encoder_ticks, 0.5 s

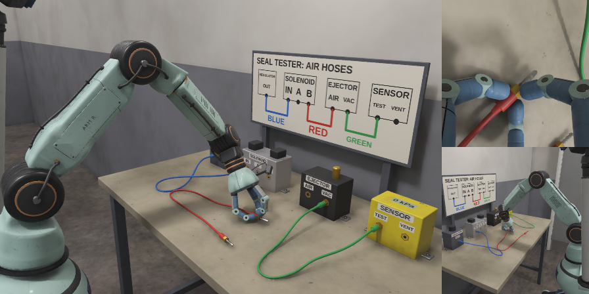R joints 5 29 100 130 -46 -3, 493 -186 862, 5 -57 -82, -82 -50 30, 13, tips 0 -16 132, 12 7 132, -12 7 132. Torso joints 196. Base. Camera -160 -843 1388, 59 75 -32, 79 -62 0
2103,2376,3190,3524,1524,2013,13,0,-16,132,12,7,132,-12,7,132,196,0,0,2048

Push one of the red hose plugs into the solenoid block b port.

2103,2342,3182,3552,1495,1971,0,0,-14,131,7,5,129,-9,4,129,196,0,0,2048
